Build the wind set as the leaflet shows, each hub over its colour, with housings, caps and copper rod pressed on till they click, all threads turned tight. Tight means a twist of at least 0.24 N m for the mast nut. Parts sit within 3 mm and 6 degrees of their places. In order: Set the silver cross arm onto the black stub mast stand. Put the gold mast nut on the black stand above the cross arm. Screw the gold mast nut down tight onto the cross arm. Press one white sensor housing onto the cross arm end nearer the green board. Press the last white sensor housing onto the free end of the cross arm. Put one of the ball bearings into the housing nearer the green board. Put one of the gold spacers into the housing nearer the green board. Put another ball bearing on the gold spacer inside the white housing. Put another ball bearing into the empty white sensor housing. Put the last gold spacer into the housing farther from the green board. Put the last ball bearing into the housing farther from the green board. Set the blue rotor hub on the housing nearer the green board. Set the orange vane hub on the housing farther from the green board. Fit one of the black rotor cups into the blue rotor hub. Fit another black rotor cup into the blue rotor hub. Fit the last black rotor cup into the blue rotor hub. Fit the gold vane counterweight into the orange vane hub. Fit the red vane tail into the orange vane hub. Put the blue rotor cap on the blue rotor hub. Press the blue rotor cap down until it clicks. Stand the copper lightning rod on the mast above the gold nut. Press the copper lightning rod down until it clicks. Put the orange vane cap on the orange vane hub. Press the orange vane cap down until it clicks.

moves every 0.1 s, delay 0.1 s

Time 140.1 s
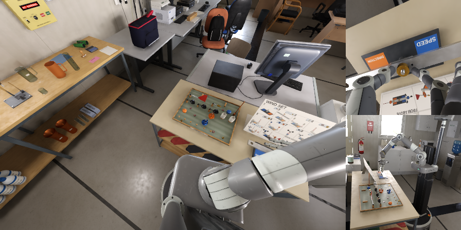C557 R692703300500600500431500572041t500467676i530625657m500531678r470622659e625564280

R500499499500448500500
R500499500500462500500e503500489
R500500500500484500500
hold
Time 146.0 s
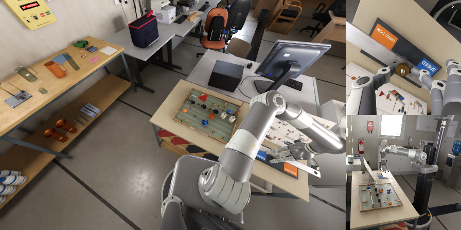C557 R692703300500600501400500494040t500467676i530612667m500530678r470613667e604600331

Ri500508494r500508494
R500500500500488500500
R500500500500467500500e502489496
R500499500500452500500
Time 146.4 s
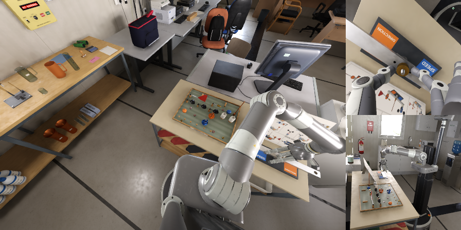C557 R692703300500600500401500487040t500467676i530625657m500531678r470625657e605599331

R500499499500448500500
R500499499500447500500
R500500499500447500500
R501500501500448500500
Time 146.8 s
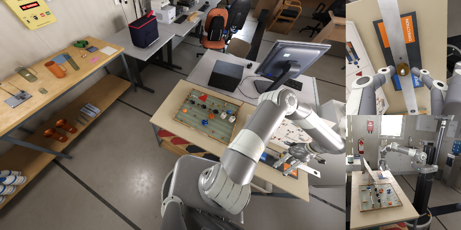C557 R692703299500600500438500422040t500467676i530625657m500531678r470625657e607591326

R501499500500448500500e506483487
R500499500500448500500
R500500500500448500500
R500500500500448500500
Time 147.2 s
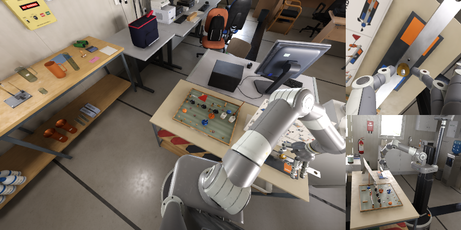C557 R692703299500600500514500401040t500467676i530625657m500531678r470625657e610582320

R500500500501447500500
R500499501501448500500
R500499500500448500500
R500500500500448499500e506489484
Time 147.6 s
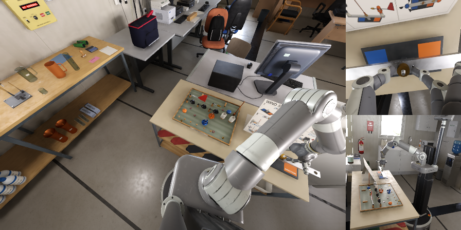C557 R692703300500600501581501442040t500467676i530625657m500531678r470625657e614575312

R500500501500448500500
R499499501500448500500
R500499500500448500500
R500500499500448500500
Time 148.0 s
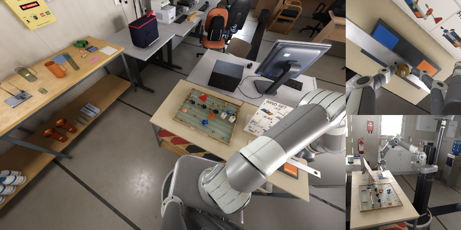C557 R692703300500600500598500519040t500467676i530625657m500531678r470625657e617569304

R499500500500448500500
R499500501500448500500
R499500500500448500500
R500500500500448500500
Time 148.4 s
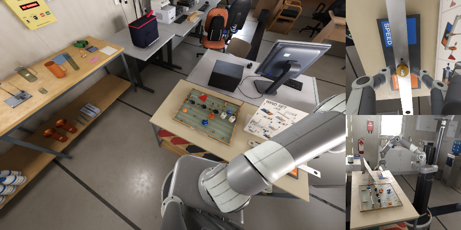C557 R692703300500600500554500584040t500467676i530625657m500531678r470625657e620566294

R500499500500448500500
R499500500500448500500e506497482
R499500499500448500500
R499500499500448500500
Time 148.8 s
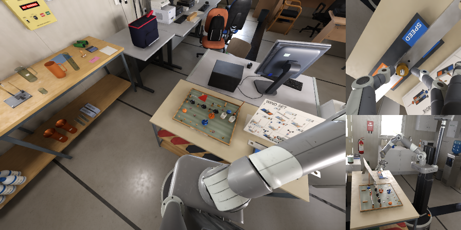C557 R692703300500600500476500597040t500467676i530625657m500531678r470625657e623564285

R500500499500448500500
R500500500501448500500
R500500500501448500500
R500500499500460500500
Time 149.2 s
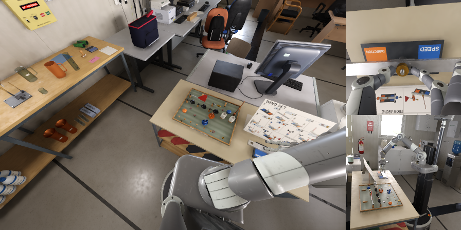C557 R692703300500600500413500550040t500467676i530625657m500531678r470625657e626563276

R500500500500482500500
hold
hold
hold
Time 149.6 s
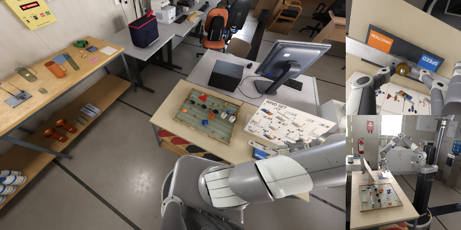C557 R692703300500600501401500515040t500467676i530625657m500531678r470625657e628564272

R500500500500500500500t500504500m500495500
hold
Rt500504500m500495500
Rt500504500m500495500
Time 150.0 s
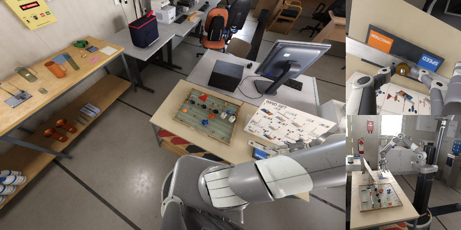C557 R692703300500600501401500515035t500469676i530625657m500527678r470625657e628564272

R500500500t500504500m500495500
Rt500499500m500495500
Rt500501500m500496499
R500500500500504500500t500505499i500497502m500492497r500497502
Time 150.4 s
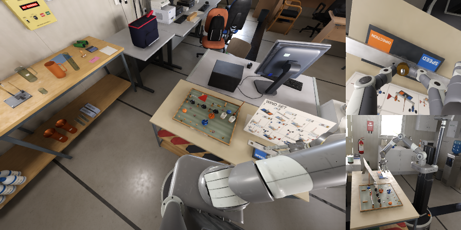C557 R692703300500600501401500515030t500471676i530625657m500524679r470625657e628564272

R500500500500522500500t500509497i500493506m500488495r500493506e497499512
R500500500500542500500t500509497i500493506m500487495r500492506
R500500501500551500500t500510497i500492506m500487495r500492506
R500500501500553500500i500492506m500487496r500492506
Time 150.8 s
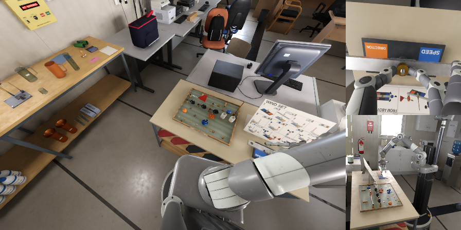C557 R692703300500600501417500556027t500472675i530618662m500522678r470617663e626564276

R500499501500553501500t500509498i500492506r500492505
R499499501500552501500i500492505r500492505
R499500501500552500500i500492505r500492505
R499500501500553500500i500493504r500492505
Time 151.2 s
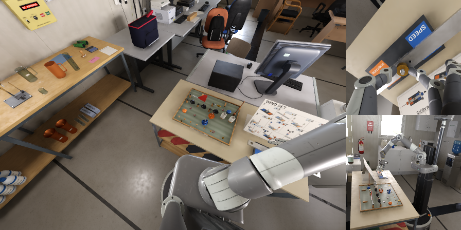C557 R692703300500600501483499599027t500472676i530608670m500522678r470608669e624564285

R499500501500553501500i500492504r500492505
R499500501500552501500r500492504e492506524
R499500501500552500500i500494503
R499500501500552500500i500494503
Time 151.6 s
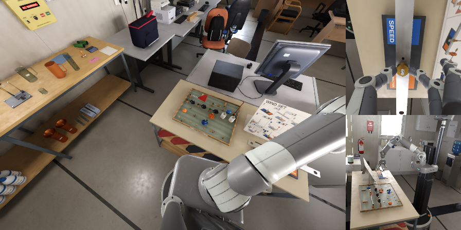C557 R692703300500600501560500580027t500472676i530600674m500522678r470598675e621566294

R499500502500552501500r500497501
R499500502500552501500
R499500502500553500500
R499499502500553500500
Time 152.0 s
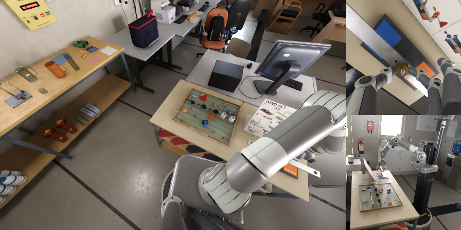C557 R692703300500600500599500512027t500472676i530595676m500522678r470595676e618570303

R499500502500552500500
R499500502500552500500
R499499502500552500500e491516522
R500499502500552500500
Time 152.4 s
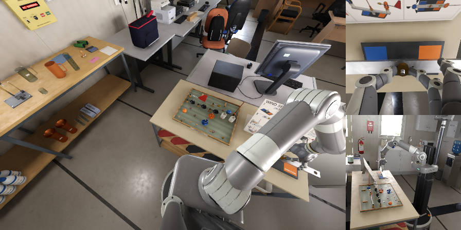C557 R692703299500600500577500436027t500472676i530595676m500522678r470595676e614575312

R500500502500552500500
R500500502500553500500
R500499502500553500500
R500499502500552500500
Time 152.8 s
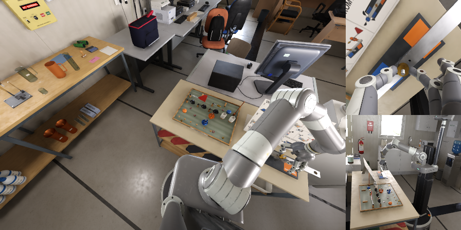C557 R692703299500600500507500400027t500473676i530595676m500523678r470595676e611582320

R500500501501552500500
R500500501501552500500e493522514
R500500501500553500500
R500500501500553500500
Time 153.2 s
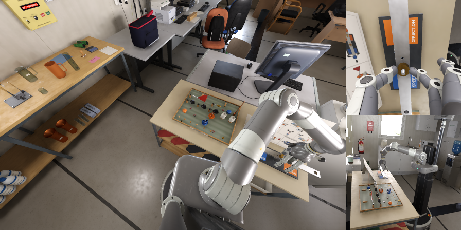C557 R692703300500600500433500426027t500473676i530595676m500524679r470595676e607591327

R500500501500552500500
R499500501500548501500
R499499501500530500500
R499500500500510500500
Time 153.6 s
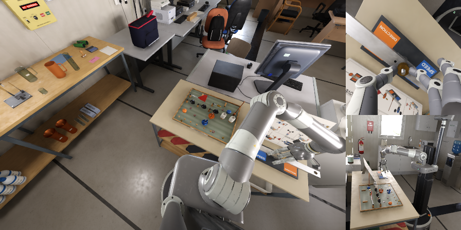C557 R692703300500600500400500491027t500473676i530595676m500524679r470595676e604600331

hold
hold
R500499500500500500500t500504499m500493498
Rt500500501m500500501
Rt500498500m500501500
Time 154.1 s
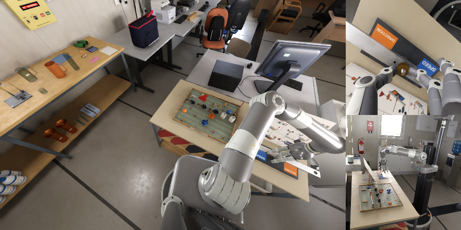C557 R692703300500600500400500495028t500473676i530595676m500524679r470595676e604601331

Rt500497500m500503500
Rt500496499m500503499
Rt500494499i500509496m500507499r500509496
R499500500t500497500i500517491m500505500r500517491
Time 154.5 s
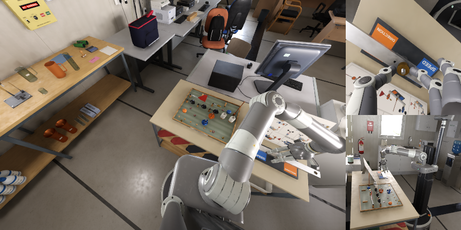C557 R692703300500600500400500495034t500470676i530595676m500527679r470595676e604601331

Rt500498500i500521487m500503500r500517491
Ri500518487r500516489
Ri500512491r500514489
Ri500509493r500511491
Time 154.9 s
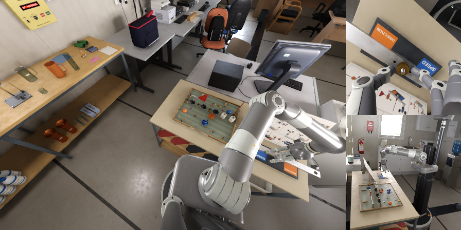C557 R692703300500600500400500495041t500467676i530617663m500531679r470614665e604600331

Rr500508494
R500500500500488500500i500503497
R500500499500466500500
R501500499500452500500e506484492
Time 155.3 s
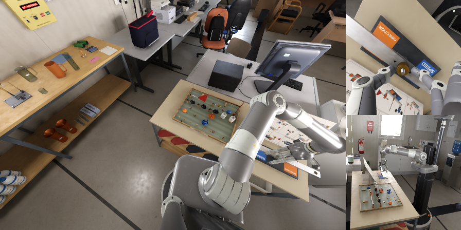C557 R692703300500600500402500480041t500467676i530623658m500531679r470625657e604600331

R501500499500448500500i500503497
R500500500500447500500
R500499500500448500500i500505496
R500499500500448500500
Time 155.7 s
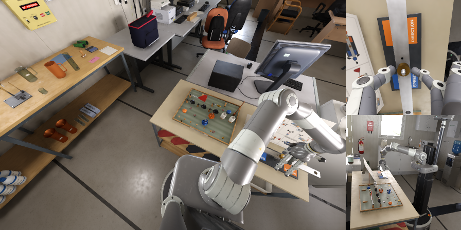C557 R692703300500600500446500416041t500467676i530622660m500531679r470625657e607591327

R501499500500448500500i500503497
R500500501501448500500
R500500500501447500500e507484485
R500500500500447500500i500499501
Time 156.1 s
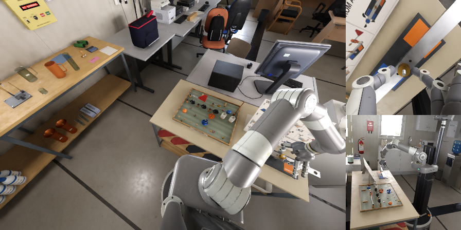C557 R692703300500600501524501403041t500467676i530625656m500531679r470625657e611582320

R500500501500448500500
R500499501500448500500
R500499500500448500500
R500499500500448500500
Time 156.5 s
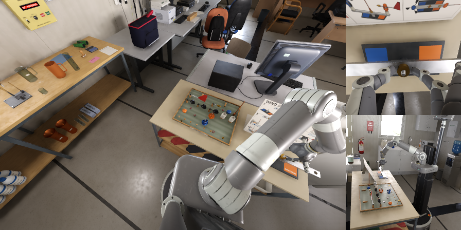C557 R692703300500600500587500451041t500467676i530624657m500531679r470625657e614576313

R500500500500448500500
R500500500500448500500
R500500501500448500500
R499499501501448500500
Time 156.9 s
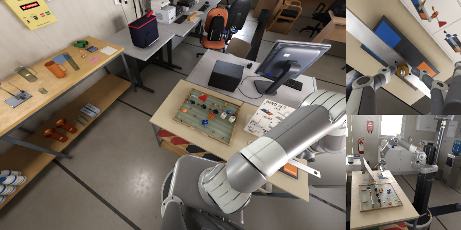C557 R692703300500600500596500529041t500467676i530624657m500531679r470625657e617570304

R499500500500448500500
R499500499500448500500e506494483
R499500500500448500500
R499500500500448500500
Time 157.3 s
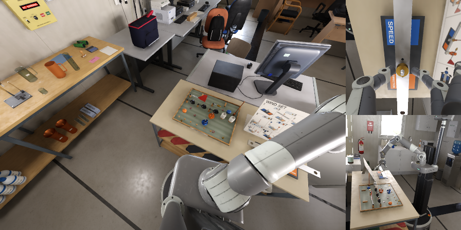C557 R692703300500600500545500589041t500467676i530624657m500531679r470625657e620566295

R500499500500448500500
R500499500500448500500
R499500500500448500500
R499501499500448500500
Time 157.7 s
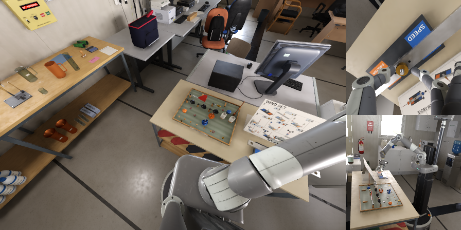C557 R692703300500600500466500594041t500467676i530624657m500531679r470625657e623564286

R500500499500448500500
R500500499500448500500
R500500500501448500500e505501483
R500500500501460500500
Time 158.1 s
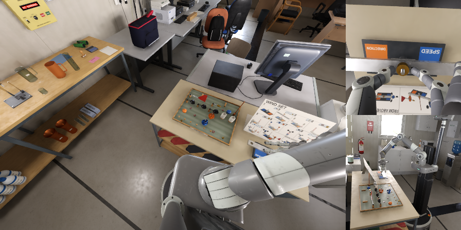C557 R692703300500600500409500540041t500467676i530624657m500531679r470625657e626564277

R500500500500482500500
hold
hold
hold
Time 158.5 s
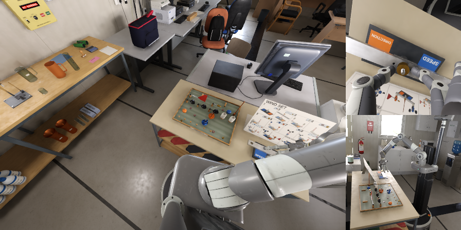C557 R692703300500600500401500515041t500467676i530624657m500531679r470625657e627564273

R499499499500500500500t500505500m500494500
R499499499
Rt500505500m500494500
Rt500501500m500494500
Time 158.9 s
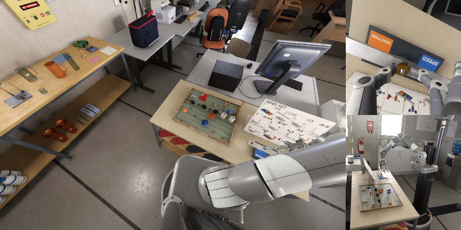C557 R692703300500600500401500515033t500470676i530624657m500526679r470625657e627564273

Rt500499500m500494500
Rt500503499m500496498
Rt500507498i500496504m500492496r500497502
R500500499500504500500t500511497i500493506m500488495r500493506
R500500500500523500500i500493506m500487495r500493506
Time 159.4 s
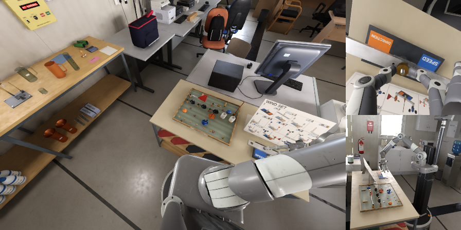C557 R692703300500600500401500516030t500471676i530623659m500524678r470623659e627564273

R500500500500542500500i500492506m500487496r500492506
R500500500500551500500i500492506r500492506
R500499500500553501500i500492506r500492506
R499499500500553501500i500492505r500492505
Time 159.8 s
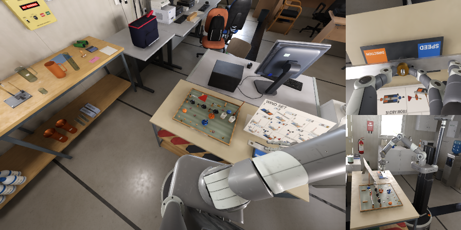C557 R692703300500600501430500571029t500471676i530613666m500524678r470613666e626564279

R499500500500552500500i500492505r500492505
R499500500500552500500r500493504
R499499501500553500500i500493504r500492504
R499500501499552501500
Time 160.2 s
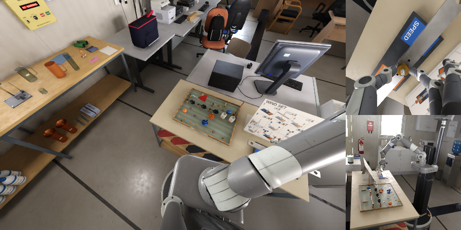C557 R692703300500600501504499600029t500472676i530605672m500524678r470604672e623564287

R499500501500552501500r500494503
R499499500500553500500i500497501r500494503e492506524
R499499500500552500500
R499500501500552500500i500497501
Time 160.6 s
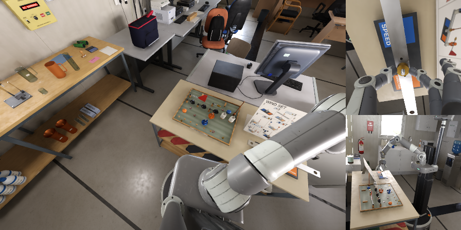C557 R692704300500600501575500566029t500472676i530599675m500524678r470597676e620567296

R499499501500552500500i500496501
R500499501500552501500
R500500501500553501500
R499499501500552500500
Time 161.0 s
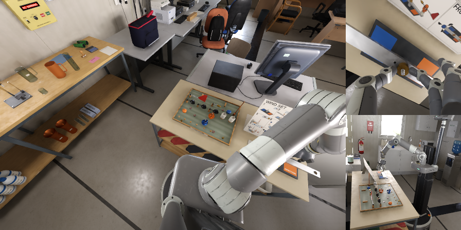C557 R692704299500600501600500492029t500472676i530595676m500524678r470595676e617571305

R499499501500552500500
R500500501500553500500e491517522
R500499500500552500500
R499499500500552500500
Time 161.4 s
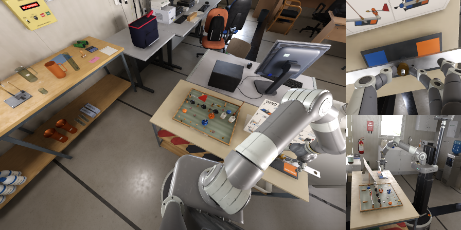C557 R692704299500600501562500422029t500472676i530595676m500524678r470595676e613577314

R499500500500552500500
R500500500500552501500
R500499500500553501500
R499499500499553500500
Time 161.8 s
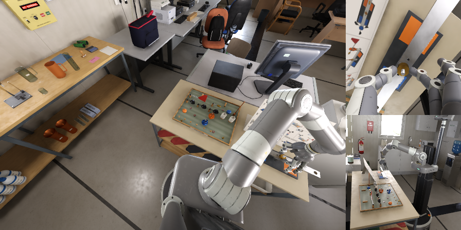C557 R692703299499600501487501401029t500472676i530595676m500524678r470595676e610584321

R499500500499552500500e491523516
R499500500500552500500
R499499500500552500500
R499499500500553500500
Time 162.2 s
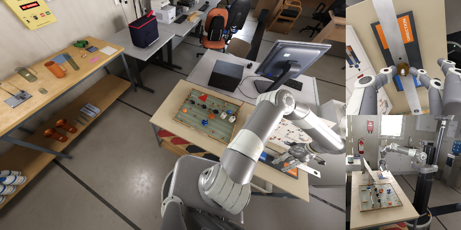C557 R692703299500600501419500441029t500472676i530595676m500524678r470595676e606594328

R499499501500549500500
R499499500500530500500
R499500500500510500500
hold
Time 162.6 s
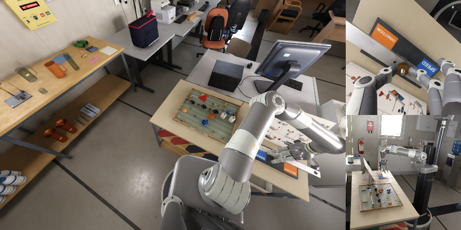C557 R692703300500600501400500495029t500472676i530595676m500524678r470595676e604601331

R500499500
Rt500506498m500490497
Rt500502499m500496499
Rt500499500m500501500
Rt500498500m500502500
Rt500497500m500503500
Rt500496500m500504500
Rt500496500i500513493m500505500r500515492
